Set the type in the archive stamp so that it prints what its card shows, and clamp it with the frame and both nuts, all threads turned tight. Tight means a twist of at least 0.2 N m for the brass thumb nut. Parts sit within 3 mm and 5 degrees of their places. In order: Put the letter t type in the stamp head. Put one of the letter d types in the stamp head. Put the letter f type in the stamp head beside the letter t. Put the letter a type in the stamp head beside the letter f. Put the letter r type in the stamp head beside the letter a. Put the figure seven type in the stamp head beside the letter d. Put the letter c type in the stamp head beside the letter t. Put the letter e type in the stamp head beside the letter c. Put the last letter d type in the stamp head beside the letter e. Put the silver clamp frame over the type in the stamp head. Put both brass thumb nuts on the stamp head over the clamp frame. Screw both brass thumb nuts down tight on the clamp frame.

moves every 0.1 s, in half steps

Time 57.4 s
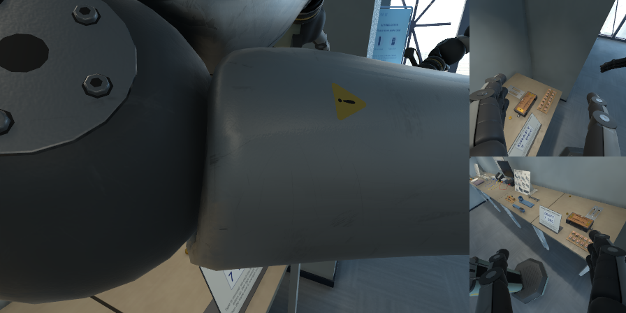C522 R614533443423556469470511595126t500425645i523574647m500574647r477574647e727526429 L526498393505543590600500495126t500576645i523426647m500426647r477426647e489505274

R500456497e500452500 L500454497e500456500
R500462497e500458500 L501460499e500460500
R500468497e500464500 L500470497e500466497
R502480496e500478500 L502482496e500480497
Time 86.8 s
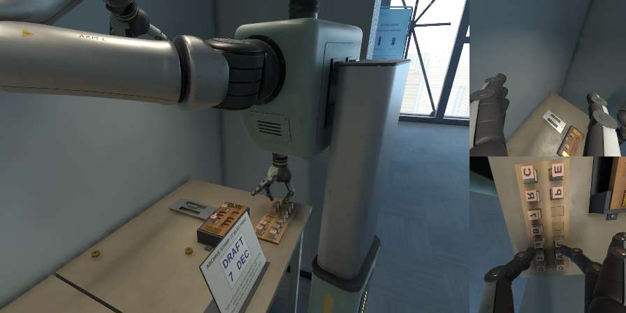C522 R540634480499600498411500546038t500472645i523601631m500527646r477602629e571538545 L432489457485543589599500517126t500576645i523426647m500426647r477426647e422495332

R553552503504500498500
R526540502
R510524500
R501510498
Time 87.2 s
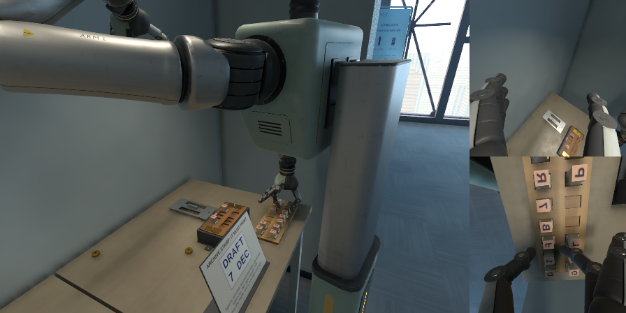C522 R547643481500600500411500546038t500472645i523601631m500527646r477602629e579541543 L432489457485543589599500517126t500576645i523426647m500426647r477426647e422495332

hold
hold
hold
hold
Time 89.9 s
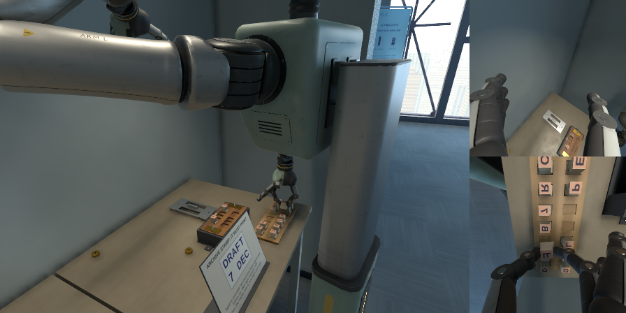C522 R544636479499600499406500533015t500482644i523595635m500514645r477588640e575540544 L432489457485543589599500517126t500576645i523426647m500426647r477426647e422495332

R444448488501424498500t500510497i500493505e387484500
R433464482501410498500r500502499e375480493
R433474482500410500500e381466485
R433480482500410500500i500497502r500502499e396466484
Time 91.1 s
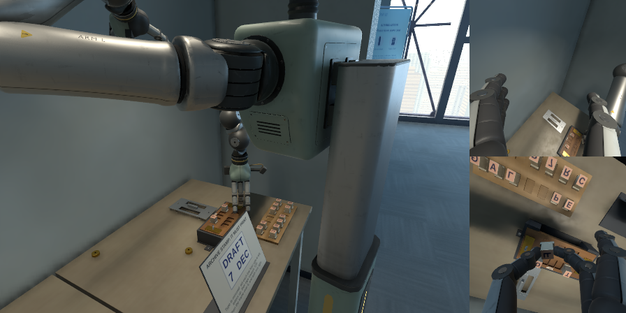C522 R500625468500600500509500400015t500482644i523580644m500515646r477589640e520522531 L432489457485543589599500517126t500576645i523426647m500426647r477426647e422495332

R436500482499410502500i500497501e455480466
R433502482499408502500e461488468
R435504483500410500500
R444508485500420500500
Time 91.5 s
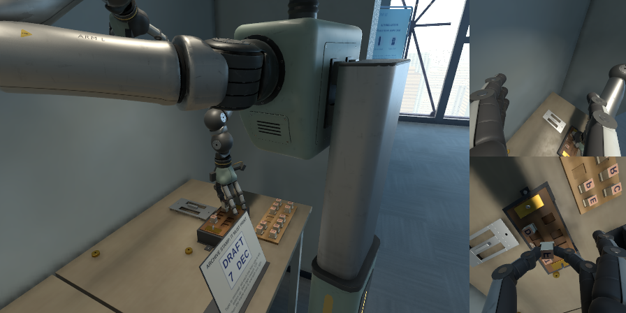C522 R486626464500600500569500427015t500482644i523578645m500515646r477589640e511520524 L431489456485543589599500517126t500576645i523426647m500426647r477426647e422495332

R452510487499432502500
R466510492499450502500
R482508497499472502500
R494508498500486503500
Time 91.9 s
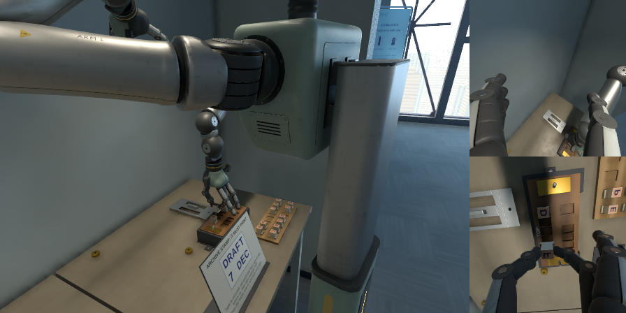C522 R479628462500600500588500453015t500482644i523578645m500515646r477589640e507519519 L432489456485543589599500517126t500576645i523426647m500426647r477426647e422495332

R500506500
hold
R503500500500500500500
R503500500
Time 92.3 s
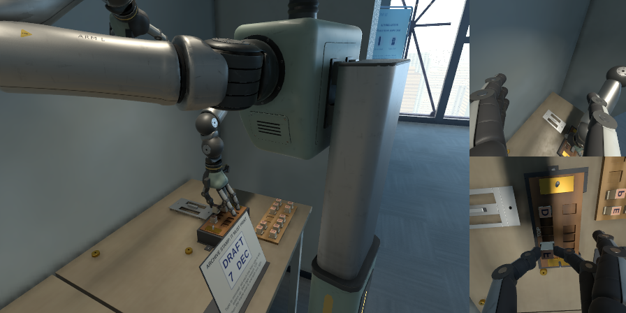C522 R479629462499600500589500454015t500482644i523578645m500515646r477589640e506519519 L432489457485543589599500517126t500576645i523426647m500426647r477426647e422495332

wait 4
R504498501
hold
hold
hold
R504508498500502503500
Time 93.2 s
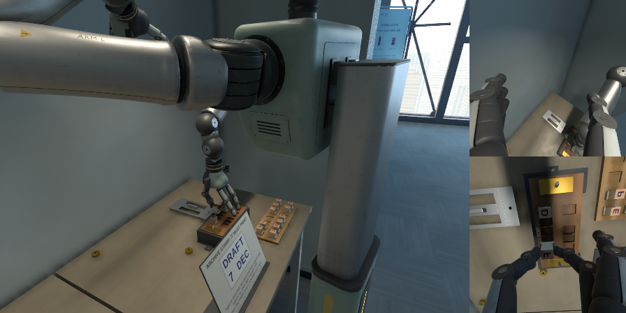C522 R479629462499600500589500454015t500482644i523578645m500515646r477589640e506519519 L432489457485543589599500517126t500576645i523426647m500426647r477426647e422495332

R505516496501504506500
R504522498
R503522500
R503520500
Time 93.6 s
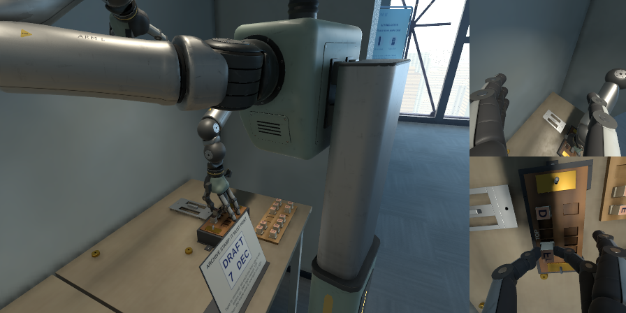C522 R479634462497600500588503452015t500482644i523578645m500515646r477589640e507523518 L432489457485543589599500517126t500576645i523426647m500426647r477426647e422495332

R503514500
R501510498
R501506498
R503504500
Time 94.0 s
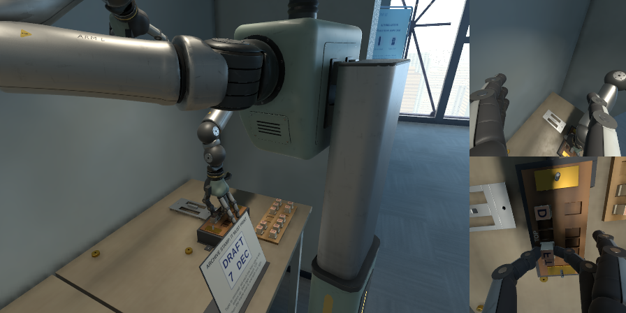C522 R479637462497600500588503452015t500482644i523578645m500515646r477589640e507525517 L432489457485543589599500517126t500576645i523426647m500426647r477426647e422495332

R503504500
R503506500
R503508500
hold
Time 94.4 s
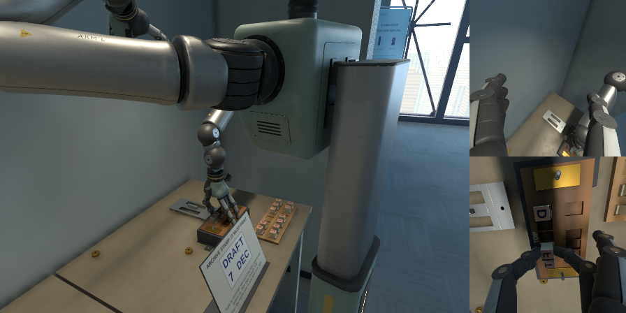C522 R479638462497600501588503452015t500482644i523578645m500515645r477589640e507526517 L432489457485543589599500517126t500576645i523426647m500426647r477426647e422495332

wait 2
R503502500t500507497m500489496
Rt500502499m500496499
Rt500499500m500501500
hold
Rt500499500m500501500
Rt500499500m500501500
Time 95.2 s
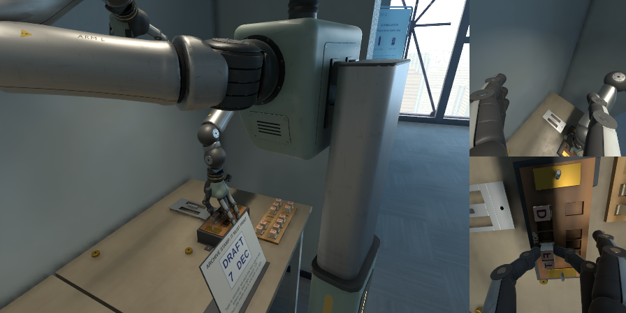C522 R479638461497600500588503452019t500480645i523578645m500517646r477589640e507526517 L431489457485543589599500517126t500576645i523426647m500426647r477426647e422495332

R503498500t500497500m500503500
R503492500t500493500i500508496m500507500r500505497
R503474500t500492500i500514492m500509500r500507495
R506456502500504500500i500514492r500505496
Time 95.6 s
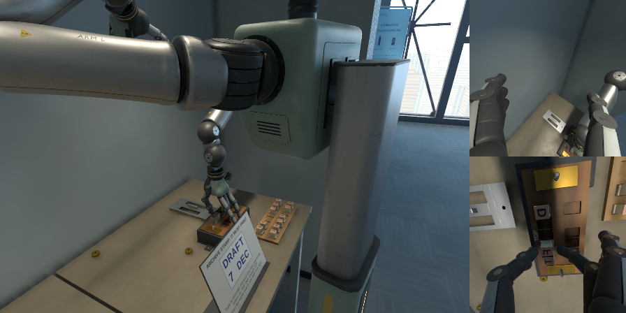C522 R479635461497600500588503452032t500474645i523588640m500524646r477593637e507525517 L432489457485543589599500517126t500576645i523426647m500426647r477426647e422495332

R522448511500530500500i500513491m500504501r500509492e513470525
R541452521497558500500i500510492m500502501r500508493e529478537
R557466531497578500500i500509493r500507494
R562480534498586499500i500505496r500504497
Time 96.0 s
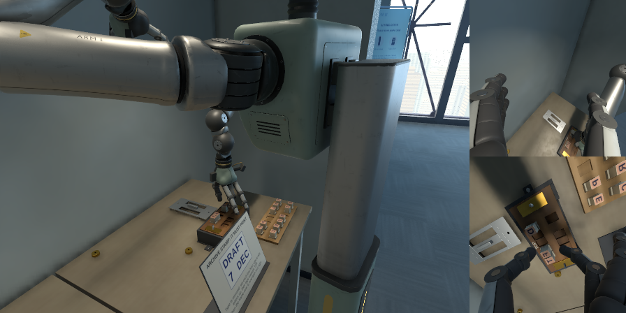C522 R488626466497600500558502419038t500472645i523601630m500527647r477601630e513521525 L432489456485543589599500517126t500576645i523426647m500426647r477426647e422495332

R563490533498590499500i500503498
R563494533498592499500
R563496533498592499500e557510538
R566498532498592499500e559506537
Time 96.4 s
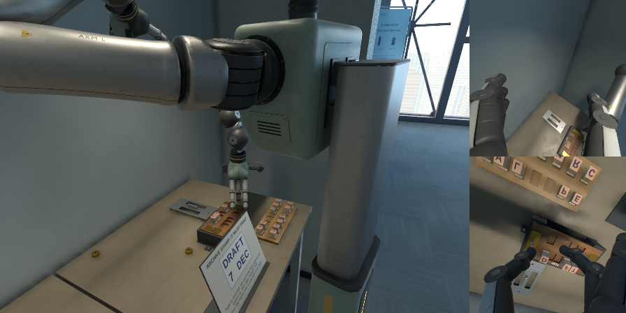C522 R501625473498600500494500400038t500471645i523603629m500527647r477602629e525523534 L432489457485543589599500517126t500576645i523426647m500426647r477426647e422495332

R566500532498592499500
R565502534498592499500
R565506534500592497500
R563508533500590497500
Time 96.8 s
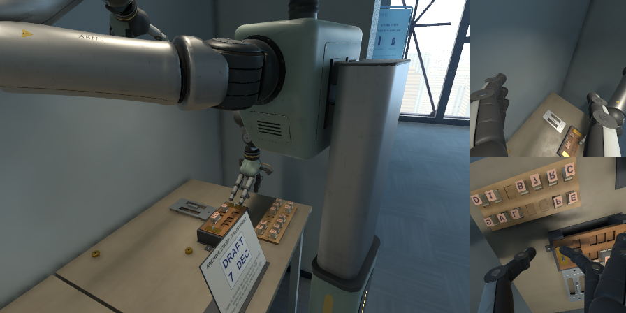C522 R515626481499600500432499427038t500471645i523602629m500527647r477602629e540526542 L432489457485543589599500517126t500576645i523426647m500426647r477426647e422495332

R563510533498590499500e577504524
R561512532500590500500
R561516532501590498500
R564522531500592497500
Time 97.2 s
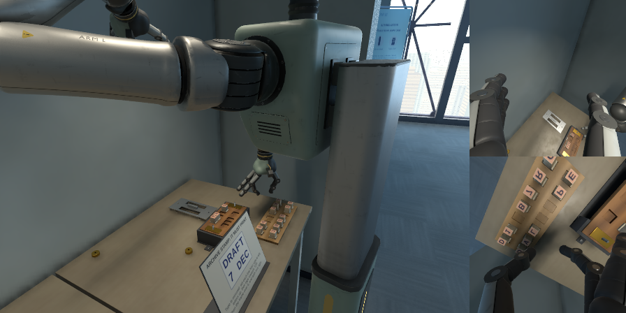C522 R528630488500600500401500487038t500471645i523602629m500527647r477602629e558528547 L432489457485543589599500517126t500576645i523426647m500426647r477426647e422495332

R564530531500590500500
R560540530500586500500e594506501
R546546522500564500500
R531548516501542498500
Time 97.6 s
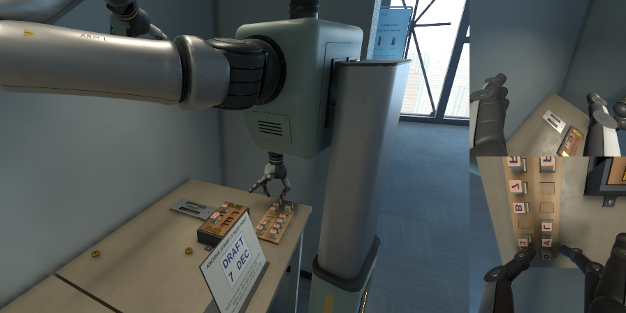C522 R539639494500600500409500541038t500471645i523602629m500527647r477602629e577530547 L432489457485543589599500517126t500576645i523426647m500426647r477426647e422495332

R515538506500520500500
R503522500
R501510498500500500500
hold
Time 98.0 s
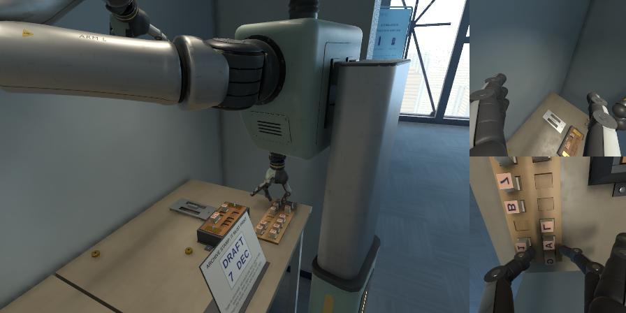C522 R540643495500600500411500546038t500471645i523602629m500527647r477602629e580532546 L432489457485543589599500517126t500576645i523426647m500426647r477426647e422495332

R501498498
hold
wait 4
R500500497
hold
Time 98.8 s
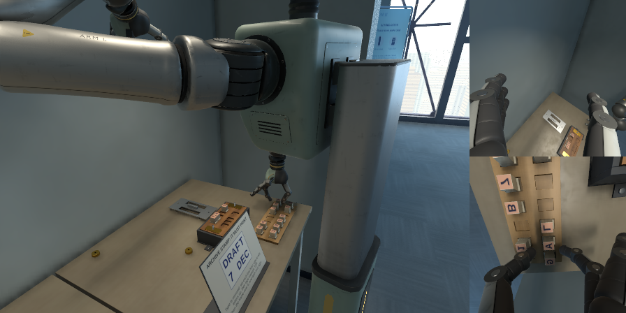C522 R540643494500600500411500546038t500471645i523602629m500527647r477602629e579533546 L432489457485543589599500517126t500576645i523426647m500426647r477426647e422495332

hold
hold
R500514500t500503500m500496500
R500528500502498501500t500506500m500493500
R501528498t500510500m500490500
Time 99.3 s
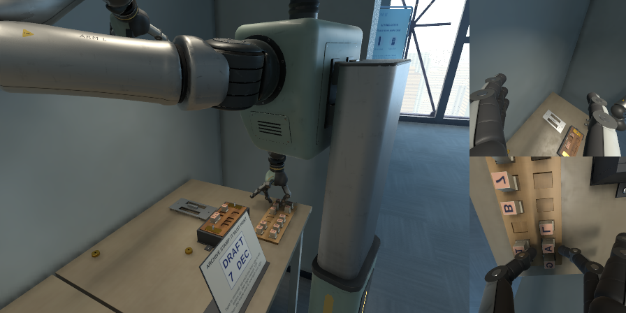C522 R540645494500600500411500546035t500473645i523602629m500525647r477602629e579534546 L432489457485543589599500517126t500576645i523426647m500426647r477426647e422495332

R501520498t500510500m500494500
R500512500t500504500m500494500
R501504498t500504500
Rt500502499m500494498
